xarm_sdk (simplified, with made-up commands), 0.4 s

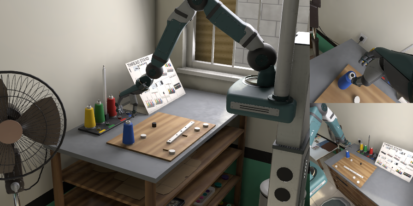R 603 149 154, 1 16 -99, 100 2 1, 51, tips 15 13 125, 23 80 125, 6 80 125. Base. Camera -328 1674 846, 43 -84 -34, -89 -46 0
arm.set_servo_cartesian([603.3, 148.8, 153.7, 179.4, -9.3, 91.1])
arm.set_gripper_position(456)
arm.move_thumb(15.1, 13.4, 124.6)
arm.move_index(23.5, 79.8, 125.4)
arm.move_middle(6.2, 80.0, 125.4)
base.move(0.0, 0.0, 0.0)

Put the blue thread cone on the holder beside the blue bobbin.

arm.set_servo_cartesian([592.1, 154.2, 146.1, 179.9, -9.0, 92.0])
arm.set_gripper_position(460)
arm.move_thumb(15.3, 12.6, 124.6)
arm.move_index(23.4, 79.7, 125.4)
arm.move_middle(6.2, 80.4, 125.4)
base.move(0.1, 0.0, 0.0)
